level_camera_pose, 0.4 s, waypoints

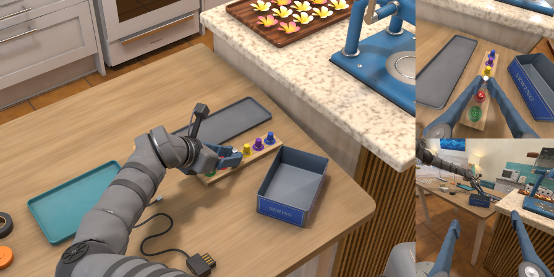R 537 789 652, -88 18 44, 37 -34 86, 124. L 34 900 891, 59 61 53, 69 -2 -73, 14. Camera 935, -1 69 73, 100 2 0
R634697413412518544537466586124 L509725473559561553569498427014

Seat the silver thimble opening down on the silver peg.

L509725473559561553569498427029
